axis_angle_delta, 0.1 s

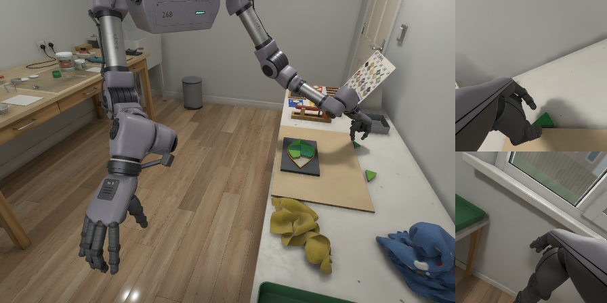R 575 -423 173, 14 -1 -99, 61 -79 9, 96, tips 15 -12 123, 26 105 124, 5 106 125, -16 106 122, -40 102 103. L 489 602 44, 1 4 -100, -35 -94 -4, 17, tips 15 -24 124, 22 -69 125, 5 -43 74, -11 -40 66, -27 -38 60. Base. Camera 967 -470 620, -67 50 -55, 59 81 2

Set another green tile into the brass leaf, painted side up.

right position: 0.0 0.0 0.0
left position: -2.9 1.3 -0.1; rotation: -0.03 -0.01 1.00 1.7; gripper: 1.7; thumb: 0.0 0.0 0.0; index: 0.0 -0.1 0.0; middle: 0.0 0.0 0.0; ring: 0.0 0.0 0.0; little: 0.0 0.0 0.0
base: 0.8 0.3 -1.6
